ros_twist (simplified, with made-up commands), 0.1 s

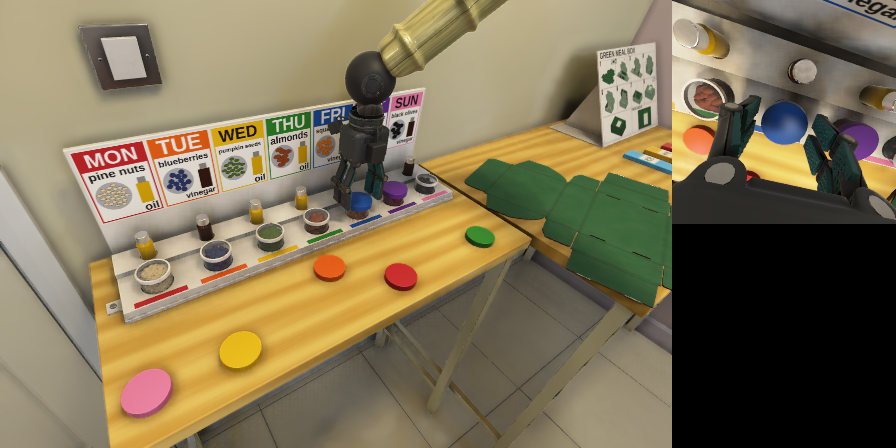R 755 -194 931, 0 1 -100, -26 -97 -1, 68. Base. Camera 389 300 1328, 51 -60 -62, -73 -68 5

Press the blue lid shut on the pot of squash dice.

twist: {linear: {x: -0.004, y: 0.000, z: 0.014}, angular: {x: -0.04, y: 0.00, z: 0.00}}
gripper: {position: 0.068}
cmd_vel: {linear: {x: 0.000, y: 0.000}, angular: {z: 0.00}}
